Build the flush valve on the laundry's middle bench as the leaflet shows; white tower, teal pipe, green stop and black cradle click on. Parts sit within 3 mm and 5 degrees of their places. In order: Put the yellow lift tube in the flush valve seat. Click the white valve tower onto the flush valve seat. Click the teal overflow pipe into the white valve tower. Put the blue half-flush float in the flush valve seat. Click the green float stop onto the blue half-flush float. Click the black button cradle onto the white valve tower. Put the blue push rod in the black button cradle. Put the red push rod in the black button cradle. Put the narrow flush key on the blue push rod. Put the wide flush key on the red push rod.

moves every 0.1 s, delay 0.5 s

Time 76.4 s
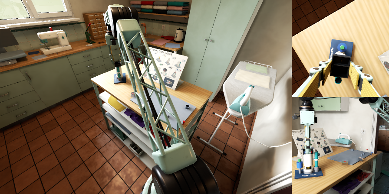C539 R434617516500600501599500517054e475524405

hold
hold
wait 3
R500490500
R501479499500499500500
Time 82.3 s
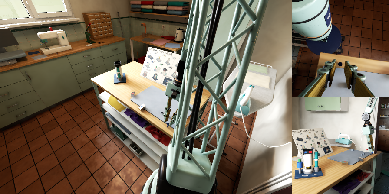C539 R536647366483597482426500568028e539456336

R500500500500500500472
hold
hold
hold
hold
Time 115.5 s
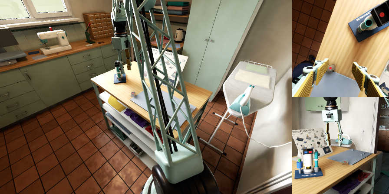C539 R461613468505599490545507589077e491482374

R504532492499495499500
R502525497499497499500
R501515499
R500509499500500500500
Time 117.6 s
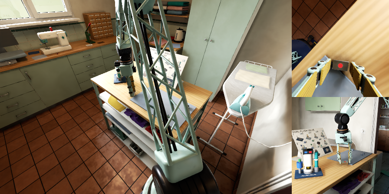C539 R472652447512599488509511599063e489485377

R500500500500500500460
R500500500500500500460
R500500500500500500460
R500500500500500500490
R500500500500500500490
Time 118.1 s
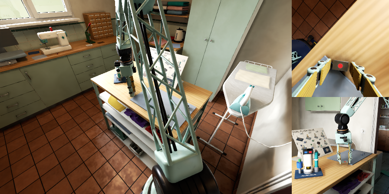C539 R472652447512599489509510599063e489485377

R500500500500500500490
hold
hold
hold
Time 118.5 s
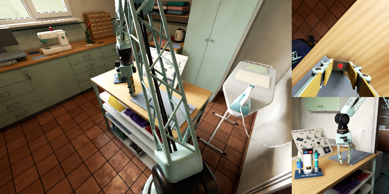C539 R472652447512599489509510599047e489485377

hold
R500489500
R500477501500501500500
R498463503500503500500
R496456507500506500500
R493451512500509501500
R489450519501512501500
R485454526501515501500
R481459531501518501500
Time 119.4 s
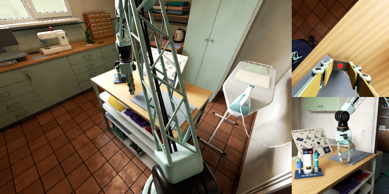C539 R472646447512599489510510599047e490483375

R479466535501519501500
R479471536502519502500
R478477537503520502500
R478481537503520502500
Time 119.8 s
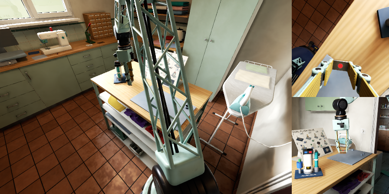C539 R469625453509599489524508597047e493477368

R478485537503519501500
R478488537503519501500
R477490537504520501500
R478493538504520501500
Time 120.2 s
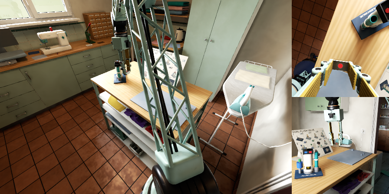C539 R460610468505599489550507586047e491481372

R478494538504520500500
R479497537504519500500
R479499536504519500500
R480501535504519500500
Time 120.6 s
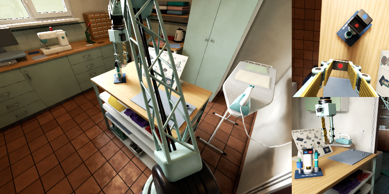C539 R451603483502600491573505568047e488489381

R482503531504518500500
R485505525504515500500
R490507517503511500500
R494510510502508500500
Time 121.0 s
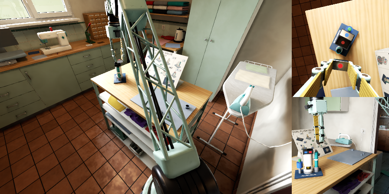C539 R442600499500600495590502545047e482501391

R498511505
R499507501
R500504500
hold
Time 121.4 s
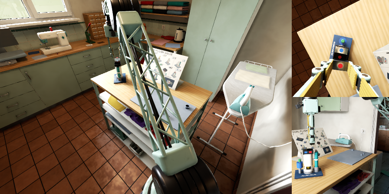C539 R435601510501600499598500522047e477516400

hold
hold
R499502500505500499500
R499505499510500497500
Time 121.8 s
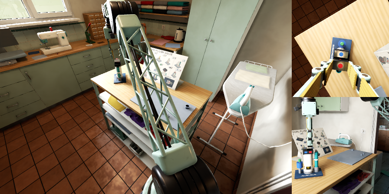C539 R434604512501600500599500517047e476519402

R499505496513500495500
R499506497512500496500
R499506498507500497500
R500505499
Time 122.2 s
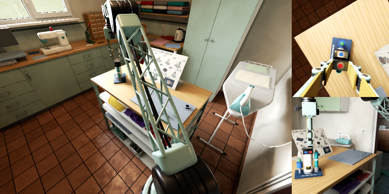C539 R434605512501600500599499517047e476518402

R500505499
R499503498
R499504500496500502500
R501505502492500504500
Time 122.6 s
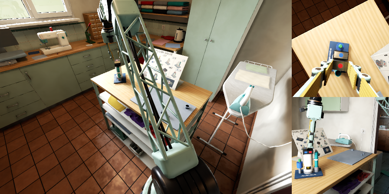C539 R434608511506599515598492516047e475506392

R502507504489500505500
R502507503490500505500
R501505502494500503500
R501504502
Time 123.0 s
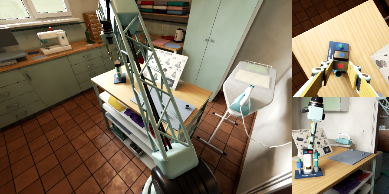C539 R434609511506599516598491516047e474505391

hold
hold
hold
R500500500500500500516
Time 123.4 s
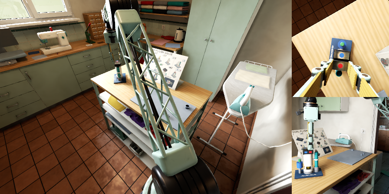C539 R434612512501600503599499516047e476514399

hold
hold
hold
hold
hold
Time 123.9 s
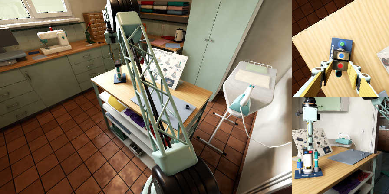C539 R434612512500600502599500517047e476516401

hold
hold
R499490500
R499478500500500500540
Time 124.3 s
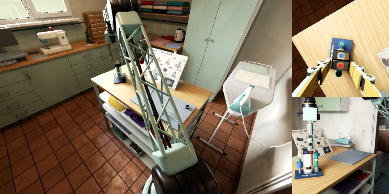C539 R434612512500600502599500516063e476516401

R500464500500500500540
R501458500500500500540
R501455500499500500540
R500458500499500500535
R500467500
R500475499
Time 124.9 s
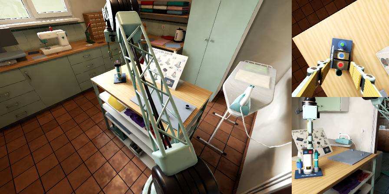C539 R434608512500600502599500517063e476516400

R500485500
R500492500
hold
R500499499
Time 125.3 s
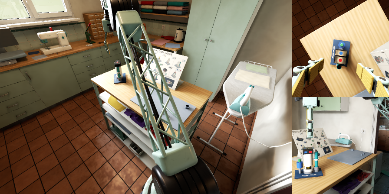C539 R434589512499600503599500516114e477516400

hold
hold
hold
hold
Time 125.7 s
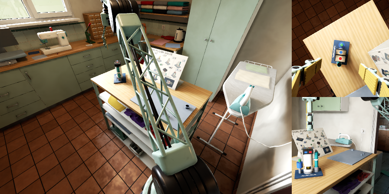C539 R434581512500600502599500516120e476518402

hold
hold
hold
hold
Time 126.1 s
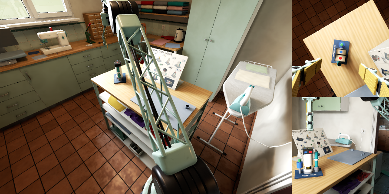C539 R434581512500600502599500517120e476519402

hold
hold
hold
hold
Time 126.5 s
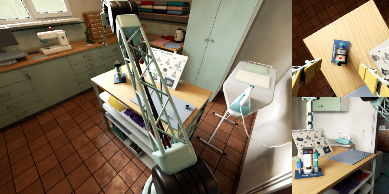C539 R434581512500600502599500517120e476519402

done
